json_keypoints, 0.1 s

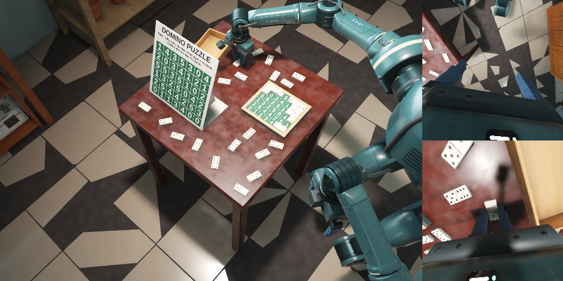R 437 -599 737, 0 0 -100, 56 -83 0, 23. L 395 131 960, 0 0 -100, 0 100 0, 110. Base. Camera 690 407 1879, -6 -50 -86, -98 18 -4
{"right": {"points": [437.7, -599.2, 856.8, 425.5, -581.6, 736.8, 449.5, -617.2, 736.8]}, "left": {"points": [395.2, 131.3, 1080.0, 395.2, 196.3, 960.0, 395.2, 66.3, 960.0]}, "base": [0.0, 0.0, 0.000]}

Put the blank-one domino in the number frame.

{"right": {"points": [437.8, -599.3, 862.8, 427.5, -584.6, 742.8, 447.5, -614.2, 742.8]}, "left": {"points": [395.3, 131.2, 1079.9, 395.3, 196.2, 959.9, 395.3, 66.2, 959.9]}}
